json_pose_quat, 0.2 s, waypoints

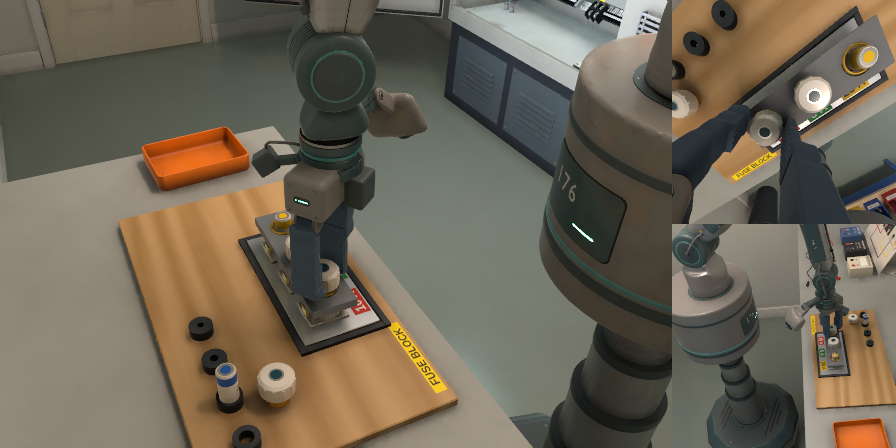R 464 0 77, 0 0 -100, -63 -77 0, 43. Camera 569 567 566, -15 -79 -60, -98 19 0
{"arm": {"position": [0.464, 0.000, 0.077], "rotation": [0.000, 0.942, -0.336, -0.002], "gripper": 0.043}}

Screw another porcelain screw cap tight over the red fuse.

{"arm": {"position": [0.465, 0.002, 0.077], "rotation": [0.001, 0.940, -0.340, -0.002], "gripper": 0.026}}
